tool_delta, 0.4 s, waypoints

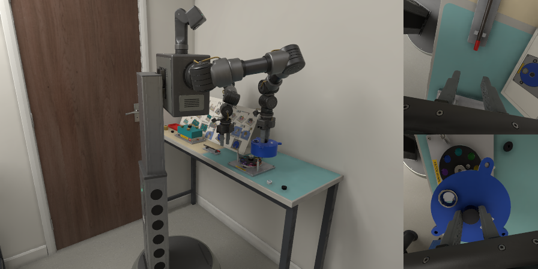R 345 460 1358, 1 100 0, 72 0 70, 29. L 149 549 1546, 0 100 0, 74 0 67, 39. Base. Camera 639, 0 30 95, 100 -1 0

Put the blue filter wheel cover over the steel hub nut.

R545492497500501445490 L500500500 B500500500
